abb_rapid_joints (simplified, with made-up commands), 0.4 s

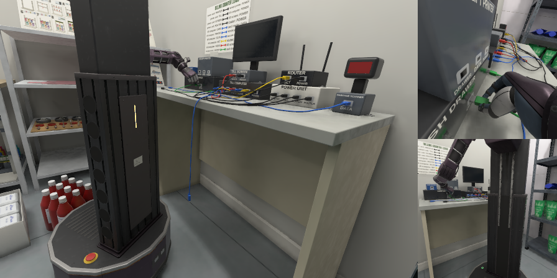R joints 17 24 119 78 -69 -66 111, -120 -579 891, -28 -45 -85, -85 53 0, 4, tips 12 28 105, 15 50 105, 6 38 53, -9 36 47, -18 35 42. Torso joints 814. Base. Camera -684 530 939, 36 -88 -31, -92 -40 6
MoveAbsJ [17.2,23.8,119.4,78.1,-68.5,-66.4,111.5], v10, fine, tool0;
g_MoveTo 3.6;
Set_thumb [12.1,27.6,104.6];
Set_index [14.5,49.5,105.3];
Set_middle [5.6,38.0,52.5];
Set_ring [-8.7,36.1,46.8];
Set_little [-18.2,34.8,42.5];
Set_torso [814.3];
Set_base [0.0,0.0,0.0];

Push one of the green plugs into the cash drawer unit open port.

MoveAbsJ [17.0,24.0,119.5,77.6,-68.4,-66.1,111.6], v10, fine, tool0;
g_MoveTo 0.0;
Set_thumb [17.1,43.6,98.6];
Set_index [15.5,34.4,99.3];
Set_ring [-8.8,36.3,46.5];
Set_little [-17.8,34.8,42.5];
Set_base [-0.1,0.1,0.0];
